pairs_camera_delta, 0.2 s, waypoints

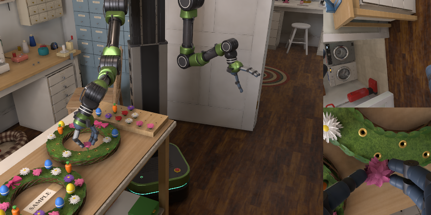R -330 157 1451, 1 88 47, 75 -32 58, 28, tips 0 -22 145, 12 23 147, -12 23 146. L 490 -142 1851, 60 76 -24, -41 55 73, 126, tips 0 75 145, 12 -74 147, -12 -74 147. Base. Camera 1795, 0 -88 -47

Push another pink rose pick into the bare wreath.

R: position x=+1 y=+8 z=+4 grip=-15 thumb thumb_x=+0 thumb_y=+11 thumb_z=-4 index index_x=+0 index_y=-10 index_z=-3 middle middle_x=+0 middle_y=-10 middle_z=-3 | L: position x=+0 y=+0 z=+0 rotation rx=+0.0 ry=+0.0 rz=+0.0 | base forward=+0 left=+0 turn_left=+0.0
